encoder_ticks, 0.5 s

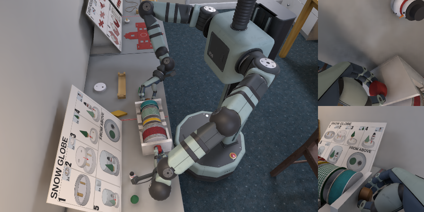R joints 100 33 46 131 -20 61 -35, 462 4 66, 29 68 -68, 96 -16 24, 23, tips 13 22 104, 18 57 105, 3 58 105, -11 53 103. L joints 98 33 30 45 31 -99 44, 510 267 61, -19 -98 0, 38 -7 92, 22, tips 13 -21 104, 20 -56 105, 5 -55 105, -8 -34 53. Torso joints 652. Base. Camera 653 647 839, -23 -59 -77, -93 36 0
3183,2423,2566,3535,1820,2744,1646,23,13,22,104,18,57,105,3,58,105,-11,53,103,3168,2426,2390,2559,2404,927,2544,22,13,-21,104,20,-56,105,5,-55,105,-8,-34,53,652,0,0,2048

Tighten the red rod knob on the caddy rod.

3296,2431,2684,3467,2329,2414,2217,8,15,39,99,17,46,102,4,54,104,-11,53,102,3214,2619,2552,2794,2383,1228,2385,6,13,-35,100,19,-49,104,5,-48,103,-8,-34,50,653,0,0,2048
